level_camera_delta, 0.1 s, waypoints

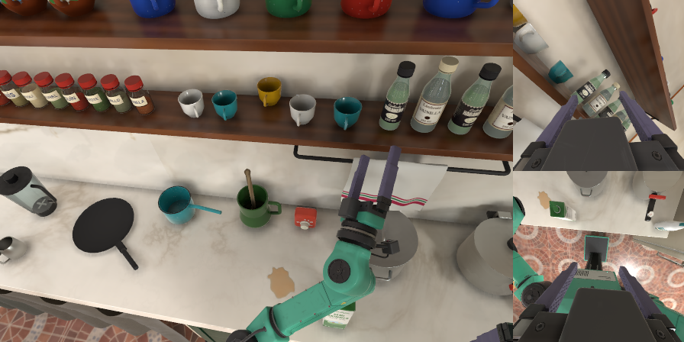R 320 568 72, 0 100 0, 98 0 -19, 80. L 189 496 396, 37 -34 87, 36 -81 -47, 80. Camera 2076, -8 79 61, 100 10 0

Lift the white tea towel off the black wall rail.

R501500500500500500500 L557583511485493551500
